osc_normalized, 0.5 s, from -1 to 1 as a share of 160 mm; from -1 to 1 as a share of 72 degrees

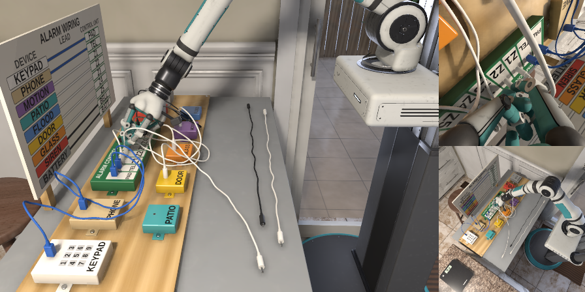R 749 106 915, 52 44 -74, 83 -7 55, 18, tips 0 32 88, 7 0 143, -5 -9 126, -4 8 142, 18 4 103. Base. Camera 459 944 1377, 4 -87 -49, -100 -4 -1

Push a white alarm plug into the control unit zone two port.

[0.018, 0.010, 0.054, 0.000, 0.000, 0.000, 0.72, 0.000, 0.000, 0.000, 0.000, 0.000, 0.000, 0.000, 0.000, 0.000, 0.000, 0.000, 0.000, 0.000, 0.000, 0.000, 0.000, 0.000, 0.000]
